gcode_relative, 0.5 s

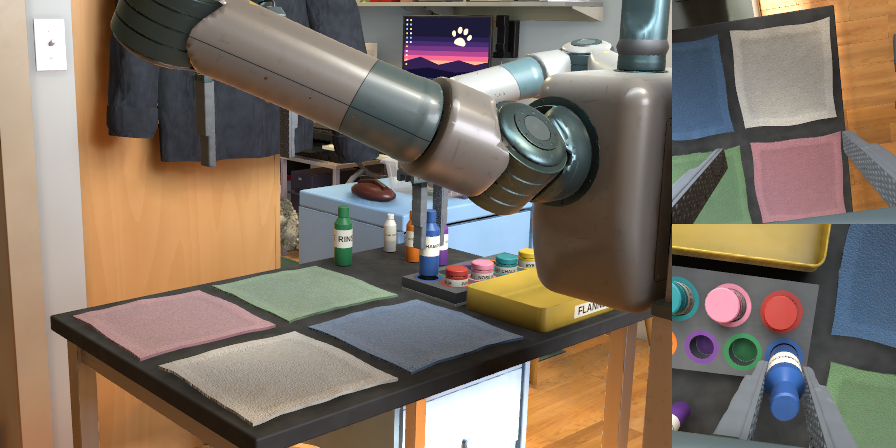R 550 -120 858, 0 0 -100, 2 100 0, 36. L 473 340 1073, 0 0 -100, 0 100 0, 128. Base. Camera -639 1108 1274, 75 -63 -22, -64 -77 1

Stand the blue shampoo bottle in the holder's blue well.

T1 G91 G1 X0.0 Y-0.2 Z-11.8 A0.0 B0.0 C0.0 S32.2
